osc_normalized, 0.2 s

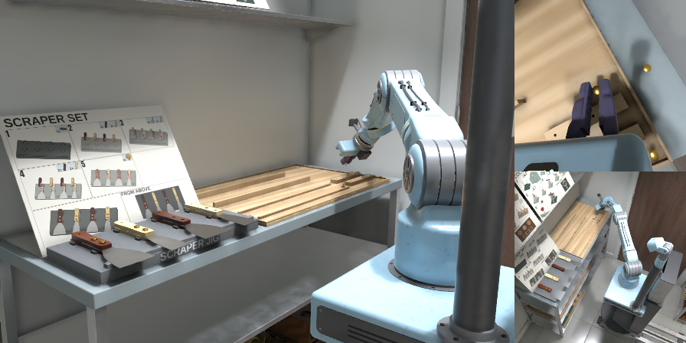R 602 -607 62, 67 -23 -71, -33 -94 -1, 10. Base. Camera -248 843 363, 64 -74 -20, -76 -65 0

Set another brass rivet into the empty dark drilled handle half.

[-0.018, 0.231, 0.090, -0.003, -0.004, 0.027, 0.99, 0.000, 0.000, 0.000]
